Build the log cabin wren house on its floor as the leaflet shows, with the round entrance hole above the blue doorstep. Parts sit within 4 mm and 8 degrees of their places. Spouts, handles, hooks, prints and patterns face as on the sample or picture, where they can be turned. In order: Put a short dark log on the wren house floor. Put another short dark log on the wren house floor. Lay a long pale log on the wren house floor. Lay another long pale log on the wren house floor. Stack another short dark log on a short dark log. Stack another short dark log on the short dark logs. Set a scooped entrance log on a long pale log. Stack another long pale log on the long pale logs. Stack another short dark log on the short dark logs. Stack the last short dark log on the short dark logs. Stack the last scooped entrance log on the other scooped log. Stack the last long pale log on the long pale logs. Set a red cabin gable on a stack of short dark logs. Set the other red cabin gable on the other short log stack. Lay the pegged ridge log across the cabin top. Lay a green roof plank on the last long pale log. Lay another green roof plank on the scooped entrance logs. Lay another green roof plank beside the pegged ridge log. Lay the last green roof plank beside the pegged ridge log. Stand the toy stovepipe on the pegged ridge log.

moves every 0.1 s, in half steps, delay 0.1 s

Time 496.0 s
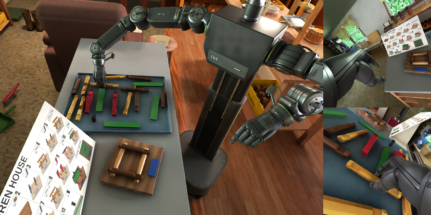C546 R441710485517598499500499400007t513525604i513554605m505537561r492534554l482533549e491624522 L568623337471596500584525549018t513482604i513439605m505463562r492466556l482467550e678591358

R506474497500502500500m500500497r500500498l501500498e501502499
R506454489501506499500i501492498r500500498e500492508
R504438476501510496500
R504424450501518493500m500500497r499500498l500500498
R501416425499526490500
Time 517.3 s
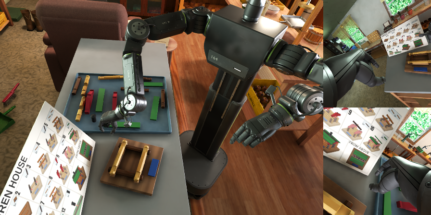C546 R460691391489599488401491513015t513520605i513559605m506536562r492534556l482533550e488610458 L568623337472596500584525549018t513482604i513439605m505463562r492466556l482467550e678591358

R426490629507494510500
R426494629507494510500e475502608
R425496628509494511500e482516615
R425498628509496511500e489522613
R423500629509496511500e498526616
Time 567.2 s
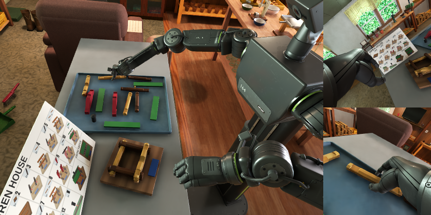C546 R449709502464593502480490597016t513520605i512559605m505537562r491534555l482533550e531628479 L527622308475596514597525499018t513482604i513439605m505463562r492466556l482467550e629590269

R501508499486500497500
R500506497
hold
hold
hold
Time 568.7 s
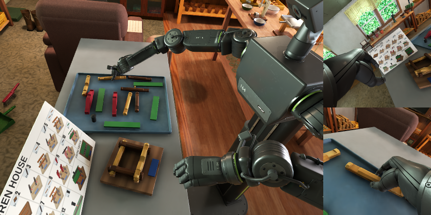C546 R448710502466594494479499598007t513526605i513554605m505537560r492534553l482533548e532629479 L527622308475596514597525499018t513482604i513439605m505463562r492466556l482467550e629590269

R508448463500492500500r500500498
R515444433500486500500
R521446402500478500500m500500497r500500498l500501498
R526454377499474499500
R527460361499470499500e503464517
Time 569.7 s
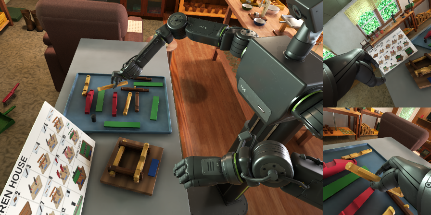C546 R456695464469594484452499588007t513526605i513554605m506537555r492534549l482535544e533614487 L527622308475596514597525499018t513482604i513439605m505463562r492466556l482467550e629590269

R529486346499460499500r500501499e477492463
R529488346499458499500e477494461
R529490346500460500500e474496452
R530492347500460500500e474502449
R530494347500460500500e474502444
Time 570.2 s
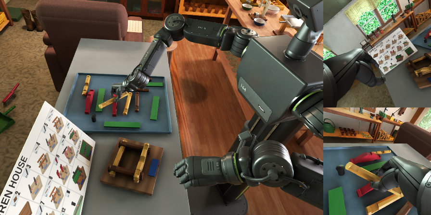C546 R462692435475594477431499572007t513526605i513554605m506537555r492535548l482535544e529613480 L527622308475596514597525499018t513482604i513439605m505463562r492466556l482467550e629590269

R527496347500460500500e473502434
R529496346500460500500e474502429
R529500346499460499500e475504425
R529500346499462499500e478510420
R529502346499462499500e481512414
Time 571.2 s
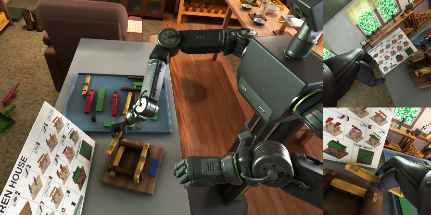C546 R474692376490594468404499530007t513526605i513554605m506537555r492535548l482535544e520616446 L527622308475596514597525499018t513482604i513439605m505463562r492466556l482467550e629589269

R514514424500486500500e504514450
R510512448499490501500e503512463
R505510469e503510483
Re501504493
hold
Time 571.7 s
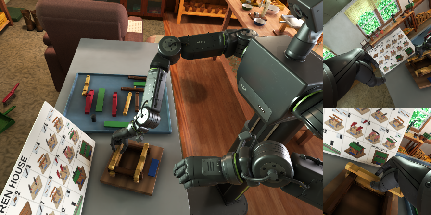C546 R476694366491594467403499523007t513526605i513554605m506537555r492535548l482535544e521618439 L527622308475596514597525499018t513482604i513439605m505463562r492466556l482467550e629589269

hold
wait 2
R500510497
R501518499503500500500
R501522499
R500522497
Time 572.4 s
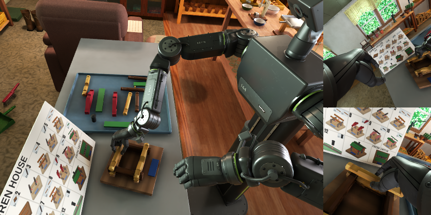C546 R476695366491594467403499523007t513526605i513554605m506537555r492535548l482535544e521619438 L527622308475596514597525499018t513482604i513439605m505463562r492466556l482467550e629589269

R500518497
R500516497
R499514499
R499512499
hold
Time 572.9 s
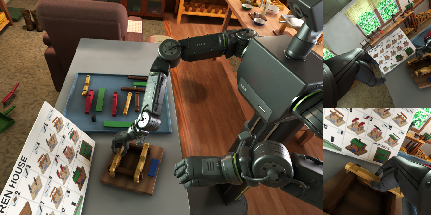C546 R477698366491594468403499522007t513526605i513554605m506537555r492535548l482535544e522621437 L527622308475596514597525499018t513482604i513439605m505463562r492466556l482467550e629589269

R499506499t500506498i501493498
Rt500502500i500498500
Rt500499500i500501500
Rt500499500i500502500
Rt500498500i500502500
Rt500498500i500502500
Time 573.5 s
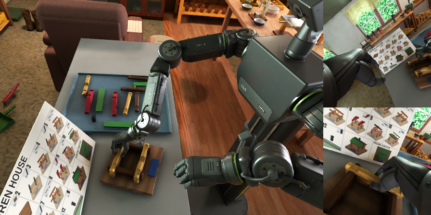C546 R477699366491594468403499523010t513524605i513556606m506537555r492535548l482535544e522621437 L527622308475596514597525499018t513482604i513439605m505463562r492466556l482467550e629589269

Rt500495500i500505500m500500501r500500501l500500501
Ri500504500m500499504l500498502
Rm500500505r500499505l500499502
Rm500500505l501498503
Rm500500504
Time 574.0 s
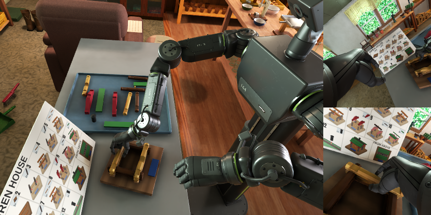C546 R477699366491594468403499523017t512519605i513560606m506537559r492534551l481534546e522622437 L527622308475596514597525499018t513482604i513439605m505463562r492466556l482467550e629589269

Rm500500502r500500502l501499503
Rm500500502r500500502
hold
Rl500500501
Rr500500501
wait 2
R500490497
R500478500
R500462514503500500500
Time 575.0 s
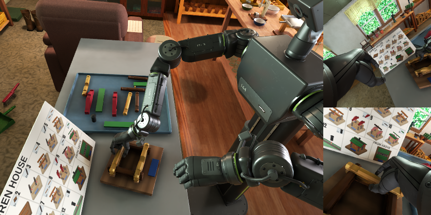C546 R477699366491594468403499523017t512519605i513560606m506536562r492534555l482532550e522621437 L527622308475596514597525499018t513482604i513439605m505463562r492466556l482467550e629589269

R503452537507498499500e489456543
R509450568511494497500e489444571
R513454597517492497500e494440592
R516462623521488496500e501442610
R519470637525488494500e509446619
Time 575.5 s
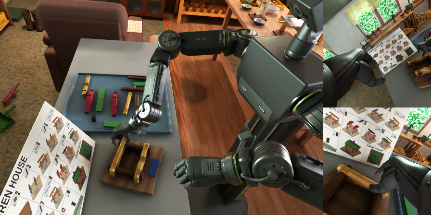C546 R478691374492596472402498521017t512519605i513560606m506536562r492534555l482532550e520614446 L527622308475596514597525499018t513482604i513439605m505463562r492466556l482467550e629589269

R521480647527486493500e516452617
R522490648527486493500
R522498651528486494500e536480623
R522504651530486496500e545494623
R522508651530486496500e555510624
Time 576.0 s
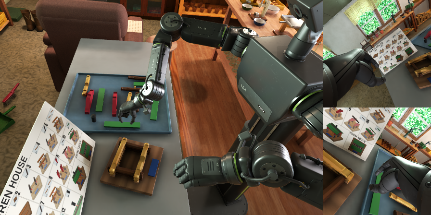C546 R482686405497599489401498511017t512519605i513560606m506536562r492534555l482532550e525605472 L527622308475596514597525499018t513482604i513439605m505463562r492466556l482467550e629590269

R522514651530484496500e562512620
R522522648530486496500e567522611
R522528646530486498500
R521538638527488498500
R519544629524488498500e567522577
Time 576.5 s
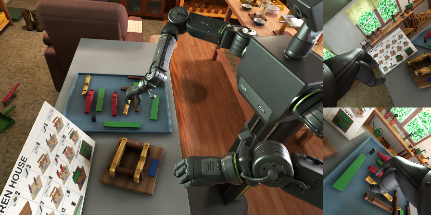C546 R486689432499600506400499502017t512519605i513560606m506536562r492534555l482532550e534608489 L527622308475596514597525499018t513482604i513439605m505463562r492466556l482467550e629589269

R515550607520490500500
R512550585517492500500
R507546558
R506538534508496500500
R503524517
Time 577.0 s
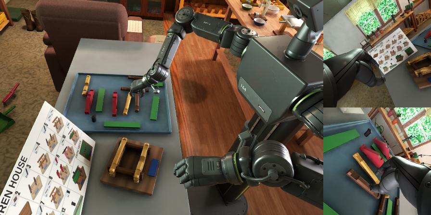C546 R489698453499598518400499495017t512519605i513560606m506536562r492534555l482532550e543612500 L527622308475596514597525499018t513482604i513439605m505463562r492466556l482467550e629590269

hold
hold
hold
hold
R497512497
R497522497
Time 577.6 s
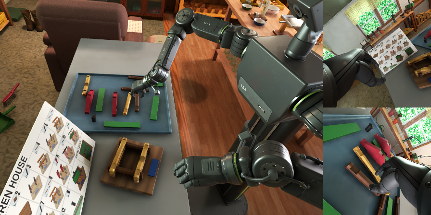C546 R489700455498598520400499494017t512519605i513560606m506536562r492534555l482532550e544613500 L527622308475596514597525499018t513482604i513439605m505463562r492466556l482467550e629590269

R497536497501500499500
R497544497
R497544497
R499540499
R500530497
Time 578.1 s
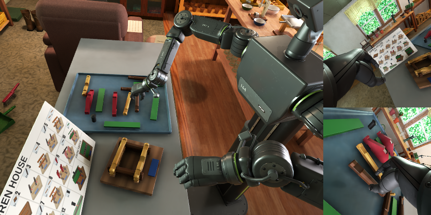C546 R489706455499598521400500494017t512519605i513560606m506536562r492534555l482532550e542615498 L527622308475596514597525499018t513482604i513439605m505463562r492466556l482467550e629590269

R500522497
hold
hold
R499504499
Rt500504500i500496500
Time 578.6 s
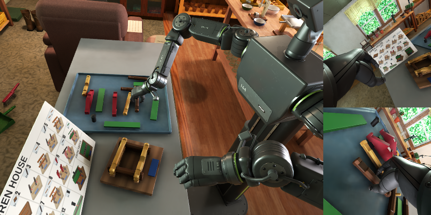C546 R489710455499598521400500494017t512519605i513560606m506536562r492534555l482532550e541617496 L527622308475596514597525499018t513482604i513439605m505463562r492466556l482467550e629590269

Rt500506500i500494500
Ri500494500
Rt500505500i500494500
Rt500505500i500494500
Rt500503499i500496499
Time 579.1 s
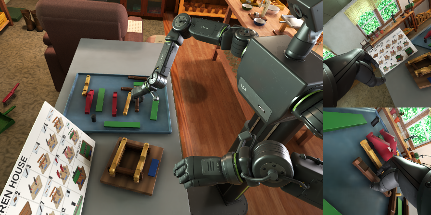C546 R489711455499598521400500494009t512524605i513555606m506536562r492534555l482532550e541617496 L527622308475596514597525499018t513482604i513439605m505463562r492466556l482467550e629590269

Rt501507498i501492498m500500498r500500499l500501499
Rt501508497i501492497m500500497r500500497l501500498
R500498497t501510497i502491497
R500490497m500500497l501500498
R499476496t501509498m500500497r500500498l500500498
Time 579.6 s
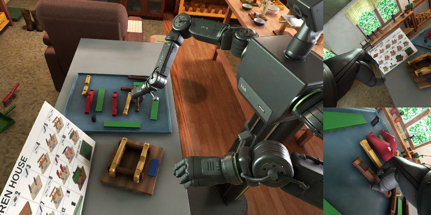C546 R489711455499598521400500494007t513525604i513553606m506537560r492534553l483533548e541617496 L527622308475596514597525499018t513482604i513439605m505463562r492466556l482467550e629590269

R496460484500496500500r500500498l500500498
R493446468500490500500m500500497r500500498l500500498e501474507
R488440438500478500500e489474492
R485440410500470500500m500500498r500500498l500501499
R481444383500462500500
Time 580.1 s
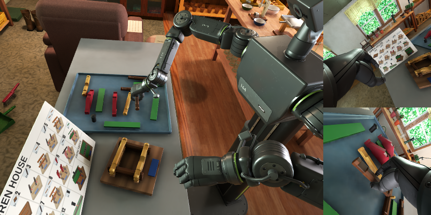C546 R488703452498598521401500490007t513525605i514553605m506537556r492534551l483533545e541614497 L527622308475596514597525499018t513482604i513439605m505463562r492466556l482467550e629590269

R479450367500456500500
R479458359500452500500e451486438
R482466356500450500500m500501499r499501499l500501499e450482431
R483472354500448500500
R488476356500448500500
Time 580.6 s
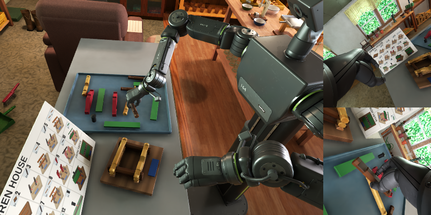C546 R484693425491598519409500460008t513525605i514553605m506537554r492535549l482534544e531610484 L527622308475596514597525499018t513482604i513439605m505463562r492466556l482467550e629589269

R489480357500448500500
R492482357500448500500e461488414
R493486359500448500500e464486408
R495488357500448500500e468484407
R499492356499448501500e472486400
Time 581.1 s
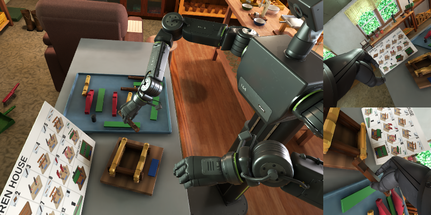C546 R482690398486598516428501431008t513525605i514553605m506538554r491535548l482535544e523607467 L527622308475596514597525499018t513482604i513439605m505463562r492466556l482467550e629589269

R502494353497448500500
R503494351497448500500
R506498351500448500500
R509502354499452501500e496510387
R510506361499458501500e504516391
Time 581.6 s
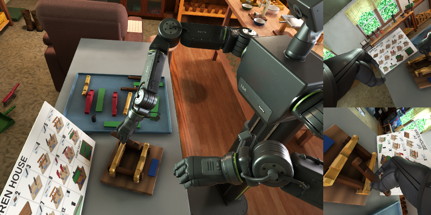C546 R483689371482598510455501411008t513525605i514553605m506538554r491535548l482535544e519605444 L527622308475596514597525499018t513482604i513439605m505463562r492466556l482467550e629589269

R510510378497464500500e508530409
R509514400499472501500e511536429
R508516426499480501500t502509498i500491498r500501500e510542453
R505516449500486500500e508540472
R504512470
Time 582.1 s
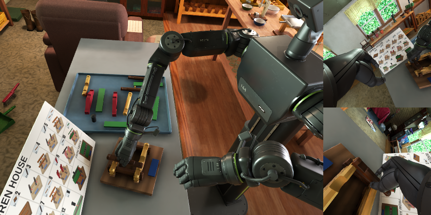C546 R485690351479598506474500403008t513525605i513553606m506538554r491535548l482535544e521610431 L527622308475596514597525499018t513482604i513439605m505463562r492466556l482467550e629589269

R501508484
hold
hold
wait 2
R499506499499496501500
R500512500499492501500
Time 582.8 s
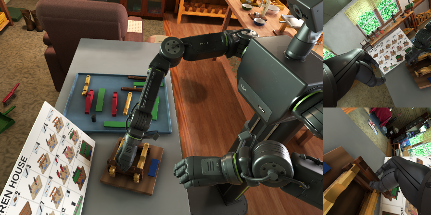C546 R485691348479598505478500403008t514525605i513553606m506538554r491536548l482535544e522614429 L527622308475596514597525499018t513482604i513439605m505463562r492466556l482467550e629589269

R500516500497490503500
R500516500497490500500
R500516500
R500516500
R499516499500498500500t500509498
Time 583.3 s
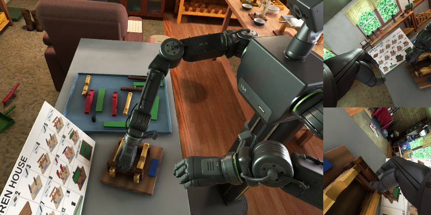C546 R485693348479598502483499402008t514525605i513553606m506538554r491536548l482535544e522616430 L527622308475596514597525499018t513482604i513439605m505463562r492466556l482467550e629589269

R500516497
R500514497
R500514497
hold
Rt500507498i501493498
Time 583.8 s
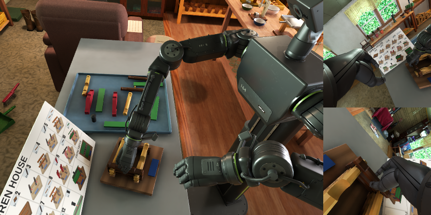C546 R486696348479598502484498401008t513525605i513553606m506538554r491536548l482535544e522618429 L527622308475596514597525499018t513482604i513439605m505463562r492466556l482467550e629589269

Rt500502499i500497499
Rt500499500i500501500
Rt500499500i500501500
Rt500498500i500502500
Rt500498500i500502500
Rt500495500i500506500m500500501r500500501l500500501
Rm500499504
Rm500500505r500498503l500499505
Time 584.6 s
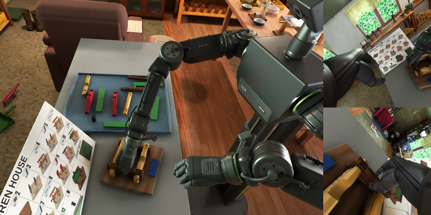C546 R486697348479598502484498401013t513522605i513557606m506538554r491536549l482535544e522618429 L527622308475596514597525499018t513482604i513439605m505463562r492466556l482467550e629589269

Rm499500505r500498503
Ri500500499m499500504r500499502l500500503
Rr500500502l500500501
Rl500500501
Rm500500501r500500502
Rm500500501r500500502
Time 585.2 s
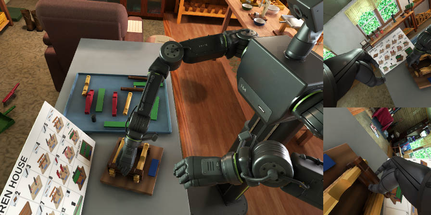C546 R486697348479598502484498401018t513518605i513561605m505537561r491534554l481534549e522618429 L527622308475596514597525499018t513482604i513439605m505463562r492466556l482467550e629589269

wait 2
R499492499i500499500r500500501
R499480501
R497464514501500496500
R495454534503500491500t500502500i500498500l501499501
R492454568503500486500t500505499i500497500l501499500
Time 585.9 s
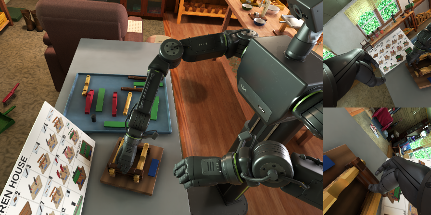C546 R485693349479598502483499401018t513518605i513560605m505537562r491534555l481534549e522617431 L527622308475596514597525499018t513482604i513439605m505463562r492466556l482467550e629589269

R489462596504500479500t500501500i500499500l501499501e489476596
R488474623505500475500e495486613
R490484636505500472500e502494617
R491492643505498472500
R493498647505498472500
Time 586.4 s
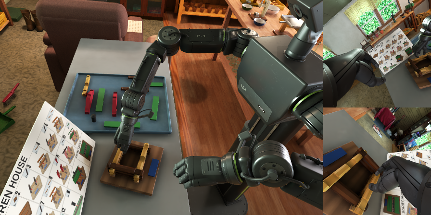C546 R484687369493600505483504401015t513520605i513559605m505537562r492534556l482532550e520612447 L527622308475596514597525499018t513482604i513439605m505463562r492466556l482467550e629589269

R494502649505496475500
R495506650507496476500
R498508650508496480500e529504596
R500508648508496483500e532500590
R502510648508494489500e533496586
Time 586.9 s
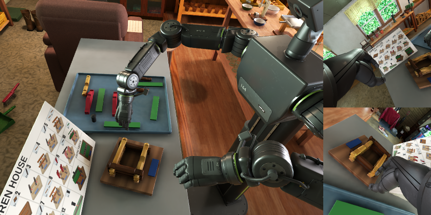C546 R483687401508599509487510401016t513520605i513559605m505537562r492534556l482532550e525614471 L527622308475596514597525499018t513482604i513439605m505463562r492466556l482467550e629589269

R502510648510492493500
R505510648511492497500
R505510648511492500500
R507510647511492503500
R507510647513492507500e551492573
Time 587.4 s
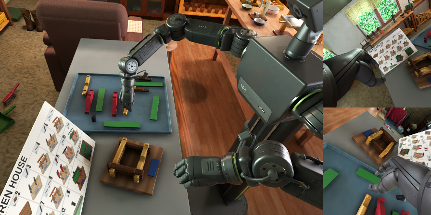C546 R484689427510598515491516402016t513520605i513559605m505537562r492534556l482532550e531614484 L527622308475596514597525499018t513482604i513439605m505463562r492466556l482467550e629590269

R509510647513490510500e550488569
R511512646513490513500
R512512644511490514500
R514512646513492515500
R514514646514492517500
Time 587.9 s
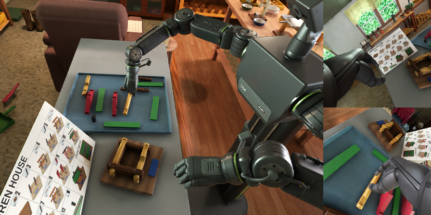C546 R486690455502598522496522403016t513520605i513559605m505537562r492534556l482532550e541612498 L527622308475596514597525499018t513482604i513439605m505463562r492466556l482467550e629590269

R514516646513492518500
R514516646513492518500
R515520644511492517500
R514520640511494517500
R514524631510494515500
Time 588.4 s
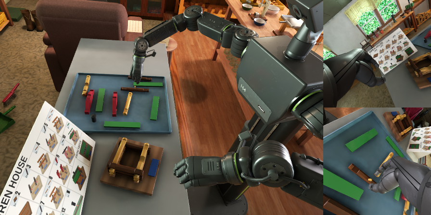C546 R488694484489595529498529404016t513520605i513559605m505537562r492534556l482532550e553612508 L527622308475596514597525499018t513482604i513439605m505463562r492466556l482467550e629590269

R512526613510496513500
R511526592507496510500
R508524566506498508500
R505520544
R502512524
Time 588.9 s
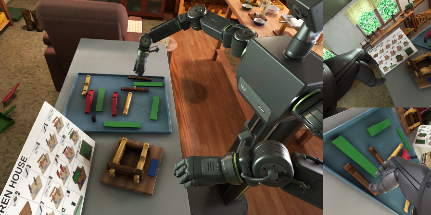C546 R490698504481592533498533406016t513520605i513559605m505537562r492534556l482532550e559612511 L527622308475596514597525499018t513482604i513439605m505463562r492466556l482467550e629590269

hold
hold
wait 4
R500500494
R500498494
hold
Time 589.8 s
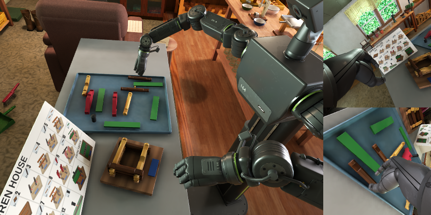C546 R490699506480592533498534406016t513520605i513559605m505537562r492534556l482532550e559612512 L527622308475596514597525499018t513482604i513439605m505463562r492466556l482467550e629590269

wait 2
R500500497
hold
R500502497
R500510497
R500520497e486502492
R500534497
R499542499503500500500
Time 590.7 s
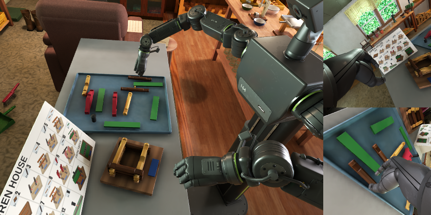C546 R490700506480592533498534406016t513520605i513559605m505537562r492534556l482532550e559612511 L527622308475596514597525499018t513482604i513439605m505463562r492466556l482467550e629590269

R499544499
R500540497
R500530497
R501520496500500500500
R500512494497500500500
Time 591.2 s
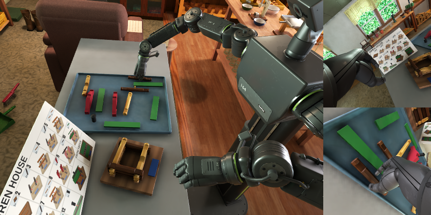C546 R490708506480592534498535406016t513520605i513559605m505537562r492534556l482532550e555615509 L527622308475596514597525499018t513482604i513439605m505463562r492466556l482467550e629589269

R500506492492500500500
R500504492477500500500
R501504493466500500500
R499504496460500500500
R499504499462500502500
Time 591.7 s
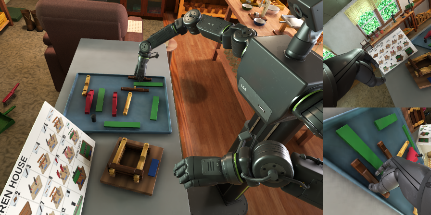C546 R490710505480594526498526404016t513520605i513559605m505537562r492534556l482532550e554617508 L527622308475596514597525499018t513482604i513439605m505463562r492466556l482467550e629589269

R497502500463500503500
R499502501466500503500e490550479
R500504500
hold
R501504499494500500500
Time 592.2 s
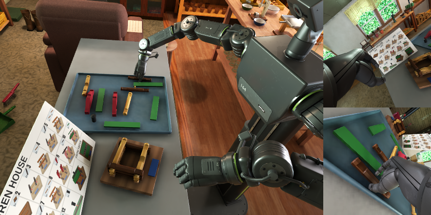C546 R490710505479598503498503400016t513520605i513559605m505537562r492534556l482532550e552624505 L527622308475596514597525499018t513482604i513439605m505463562r492466556l482467550e629590269

hold
hold
Rt500503500i500498500
Rt500506500i500496500
hold
